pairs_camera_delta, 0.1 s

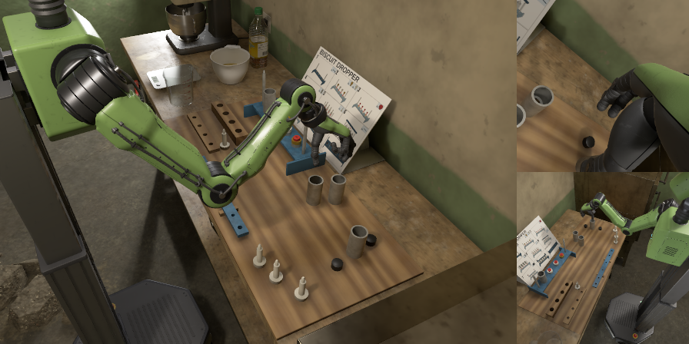R 190 -37 1112, 3 86 51, 94 -19 27, 63, tips 15 8 124, 24 86 126, 6 86 125, -10 41 66. Base. Camera 969, 0 -75 -66

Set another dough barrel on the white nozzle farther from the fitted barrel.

position x=+0 y=+1 z=+5 rotation rx=+0.0 ry=-0.7 rz=-0.7 grip=-1 thumb thumb_x=+0 thumb_y=+1 thumb_z=+0 index index_x=+0 index_y=+0 index_z=+0 ring ring_x=+0 ring_y=+0 ring_z=+0 | base forward=+0 left=+0 turn_left=+0.0
